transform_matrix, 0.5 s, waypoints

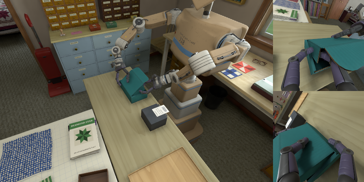R 557 -55 78, 10 81 -58, 61 -51 -60, 56, tips 0 -37 146, 0 36 147. L 482 63 95, 81 -38 -44, -27 -92 29, 0, tips 0 -5 144, 0 -21 145. Base. Camera 810 714 781, -30 -65 -70, -91 41 0
right matrix: 0.783 0.613 0.104 0.557 0.294 -0.512 0.807 -0.055 0.548 -0.602 -0.581 0.078; gripper: 0.056; thumb: 0.000 -0.037 0.146; index: 0.000 0.036 0.147
left matrix: 0.516 -0.275 0.811 0.482 0.113 -0.917 -0.383 0.063 0.849 0.289 -0.442 0.095; gripper: 0.000; thumb: 0.000 -0.005 0.144; index: 0.000 -0.021 0.145
base: 0.000 0.000 0.000

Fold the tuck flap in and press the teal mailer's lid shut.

right matrix: 0.782 0.613 0.110 0.556 0.287 -0.512 0.809 -0.055 0.553 -0.601 -0.577 0.077; thumb: 0.000 -0.037 0.147; index: 0.000 0.036 0.146
left matrix: 0.517 -0.275 0.811 0.482 0.113 -0.917 -0.383 0.063 0.848 0.290 -0.443 0.095; thumb: 0.000 -0.019 0.134; index: 0.000 -0.004 0.140
